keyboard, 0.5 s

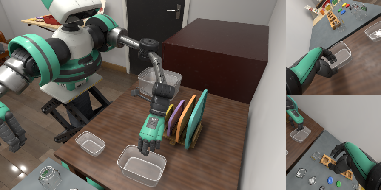R -292 311 266, 1 100 -1, 87 -1 -49, 24, tips 15 27 124, 24 66 125, 6 66 125, -10 40 66, -21 39 59. L 13 547 432, 0 100 0, 41 0 91, 19, tips 15 -30 124, 24 -64 125, 6 -63 125, -10 -40 66, -21 -40 59. Base. Camera 1427, 0 58 81, 100 0 0

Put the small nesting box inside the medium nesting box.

L> f14 x2 thumb 0 -3 0 index 0 3 0 middle 0 3 0
